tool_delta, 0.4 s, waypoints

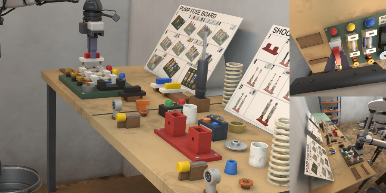R -171 342 1708, 1 100 0, 43 0 -90, 17. Base. Camera 1208, 2 28 96, 100 -6 0

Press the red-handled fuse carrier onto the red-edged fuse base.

R500501511501499501483
